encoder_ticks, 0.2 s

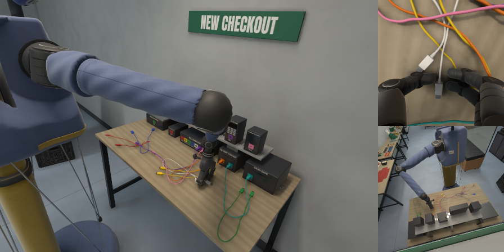R joints 80 70 -112 102 -59 -10 110, 599 -564 2, 0 0 -100, 99 17 0, 21, tips 0 -23 159, 15 21 160, -15 21 160. Torso joints 831. Base. Camera -145 -1050 787, 68 58 -45, 67 -74 6
2956,2849,772,3208,1372,1935,3297,21,0,-23,159,15,21,160,-15,21,160,831,0,0,2048

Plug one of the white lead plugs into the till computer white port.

2955,2849,772,3208,1372,1934,3298,13,0,-18,159,15,16,160,-15,16,160,831,0,0,2048
